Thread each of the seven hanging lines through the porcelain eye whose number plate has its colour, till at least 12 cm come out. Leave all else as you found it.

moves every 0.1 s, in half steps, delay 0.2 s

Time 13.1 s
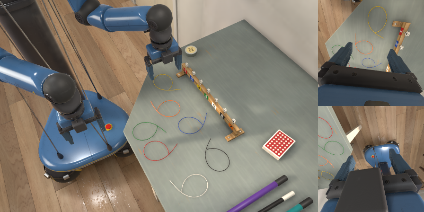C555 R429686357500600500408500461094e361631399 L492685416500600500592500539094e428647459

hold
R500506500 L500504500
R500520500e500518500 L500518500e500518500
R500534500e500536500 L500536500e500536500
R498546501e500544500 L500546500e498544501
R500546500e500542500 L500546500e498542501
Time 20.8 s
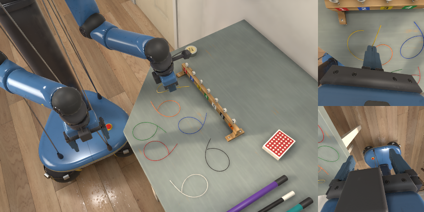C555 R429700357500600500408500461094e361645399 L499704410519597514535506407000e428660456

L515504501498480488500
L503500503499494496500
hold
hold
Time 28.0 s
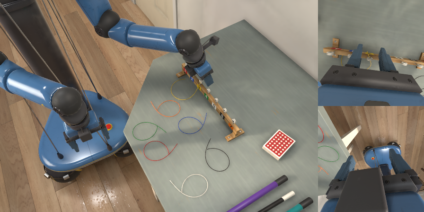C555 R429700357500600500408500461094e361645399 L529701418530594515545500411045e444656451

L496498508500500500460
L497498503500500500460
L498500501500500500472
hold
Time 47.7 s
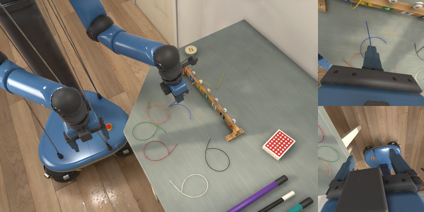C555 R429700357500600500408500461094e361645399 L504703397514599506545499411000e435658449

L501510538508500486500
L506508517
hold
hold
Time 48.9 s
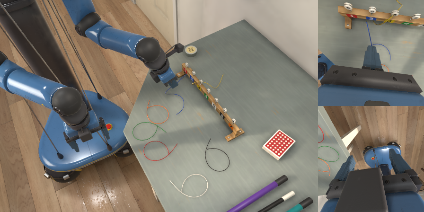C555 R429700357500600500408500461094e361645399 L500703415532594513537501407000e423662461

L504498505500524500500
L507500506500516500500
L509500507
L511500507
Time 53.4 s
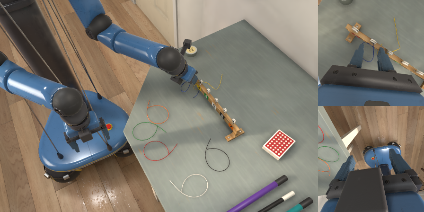C555 R429700357500600500408500461094e361645399 L514703423533587537574500433038e435658451

L536488529488540515500
L540490534488542515500
L535496532490534512500
L520498518494520507500
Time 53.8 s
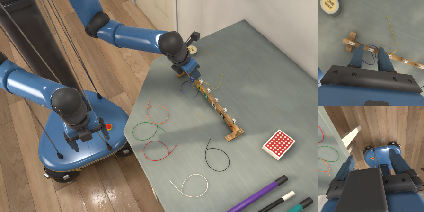C555 R429700357500600500408500461094e361645399 L519701427533592523557501417038e433659456

L505498507
L500498500
L499500498500500500500
hold
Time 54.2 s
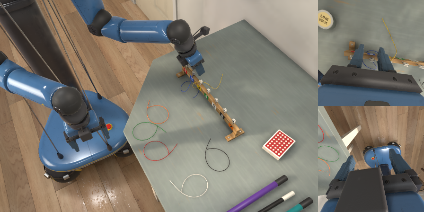C555 R429700358500600500408500461094e361645399 L523701431531594515546500411038e435659458

L500498500
L494486496505496496500
L487476488511490490500
L476480470515486482500
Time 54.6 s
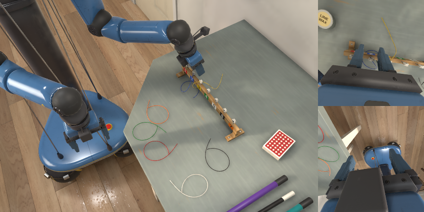C555 R429700357500600500408500461094e361645399 L523701431531594516546500411038e435659458

L466490453519484476500
L462508448520482473500
L466524453520482473479
L473536463518484474500
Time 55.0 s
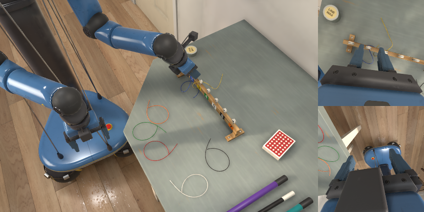C555 R429700357500600500408500461094e361645399 L518697424540587529554503416038e432660455

L481542471516486475500
L488534485513490478500
L496522495507494485500
L504518505
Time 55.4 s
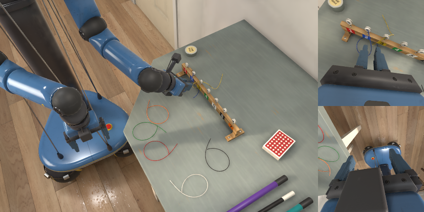C555 R429700357500600500408500461094e361645399 L511706415553570548566501425017e430659450

L510516511500498500500
L510512509
L507506506500500500500
hold
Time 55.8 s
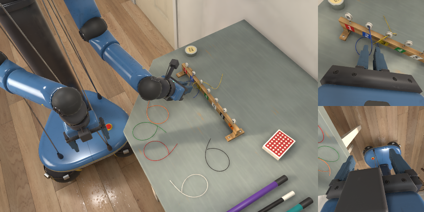C555 R429700357500600500408500461094e361645399 L513709416555567550568500426017e430659448

hold
L498500501500500500483
hold
L500500500
hold
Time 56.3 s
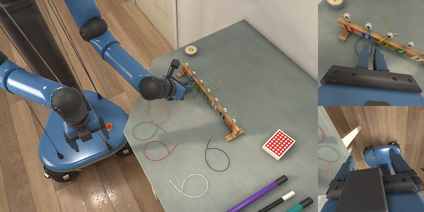C555 R429700357500600500408500461094e361645399 L513710417555566550568500426017e431659448

hold
hold
L487500494494508507500
L470502488488518515500
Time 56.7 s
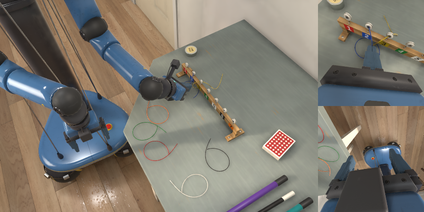C555 R429700357500600500408500461094e361645399 L513710417555566550568500426000e431659448

L448496481485532523500
L433486476481542528500
L428464480484544525500
L431444487489542521500
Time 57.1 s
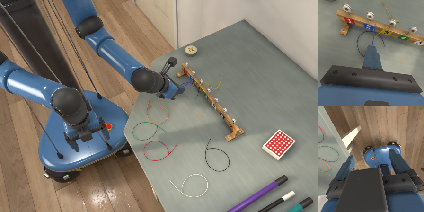C555 R429700357500600500408500461094e361645399 L505710413553578534553501415000e425661454

L437432491494540517500
L443426496497536514500
L449422500500534511500
L452420503499530509500
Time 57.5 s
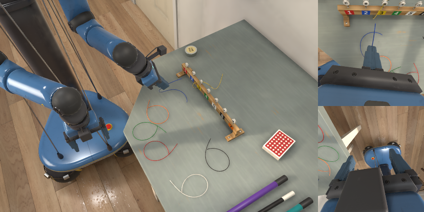C555 R429700357500600500408500461094e361645399 L490697411548587511523500403000e416662466

L462424508499522509500
L481440513500510511500
L516496513500490511500
L547550510501470508500
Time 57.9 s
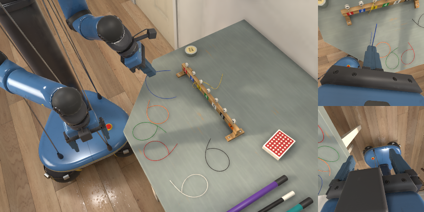C555 R429700357500600500408500461094e361645399 L481680412543590501503499400000e413663470

L559574510500462506500
L558576508500462504500
L553574506500464504500
L547566506499468503500
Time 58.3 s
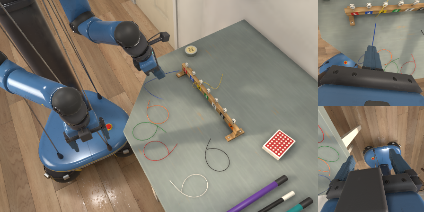C555 R429700357500600500408500461094e361645399 L490690414536593509524500403000e417662465

L534548505498476501500
L520528503498486501500
L510512503498494501500
L503502501500498500500
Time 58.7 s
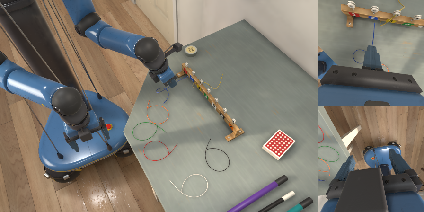C555 R429700357500600500408500461094e361645399 L499703415531594515544500410000e423662460

hold
L500500500
hold
L503498501
L509492507
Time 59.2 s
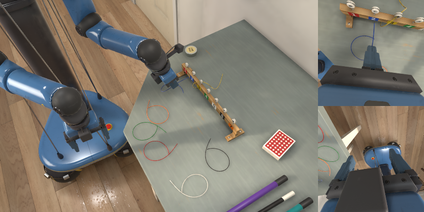C555 R429700357500600500408500461094e361645399 L500704415530594516546500411000e424661460

L516488513
L518492513
L515498512
L514500510
